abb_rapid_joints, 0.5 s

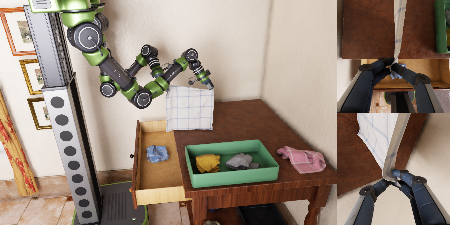R joints -23 27 94 -26 -99 -63, 684 13 1028, 54 41 -74, -10 90 43, 0, tips 0 -4 145, 12 4 147, -12 0 146. L joints -18 -2 137 36 -103 107, 441 50 1027, 42 -5 -91, -17 -98 -3, 0, tips 0 2 141, 12 -4 144, -12 -4 143. Torso joints 651. Base. Camera 258 -1309 1542, 12 89 -43, 99 -16 -5
T_ROB_R: MoveAbsJ [-23.3,27.2,94.4,-25.6,-98.9,-62.5], vmax, fine, tool0;
T_ROB_R: g_MoveTo 0.0;
T_ROB_R: Set_thumb [0.0,-3.6,145.0];
T_ROB_R: Set_index [11.5,4.2,146.8];
T_ROB_R: Set_middle [-11.5,-0.5,145.6];
T_ROB_L: MoveAbsJ [-18.1,-2.2,137.4,35.8,-102.7,107.1], vmax, fine, tool0;
T_ROB_L: g_MoveTo 0.0;
T_ROB_L: Set_thumb [0.0,2.4,140.5];
T_ROB_L: Set_index [11.5,-4.1,144.1];
T_ROB_L: Set_middle [-11.5,-4.2,143.0];
Set_torso [650.6];
Set_base [0.0,0.0,0.0];

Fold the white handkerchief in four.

T_ROB_R: MoveAbsJ [-27.6,29.1,83.6,-26.7,-92.6,-55.3], vmax, fine, tool0;
T_ROB_R: Set_thumb [0.0,27.1,124.0];
T_ROB_R: Set_index [11.5,-21.8,131.5];
T_ROB_R: Set_middle [-11.5,-22.3,132.1];
T_ROB_L: MoveAbsJ [-12.5,-7.3,134.5,32.8,-99.6,98.1], vmax, fine, tool0;
T_ROB_L: Set_thumb [0.0,-16.9,127.1];
T_ROB_L: Set_index [11.5,13.2,134.3];
T_ROB_L: Set_middle [-11.5,12.0,134.9];
Set_base [0.1,0.0,0.0];
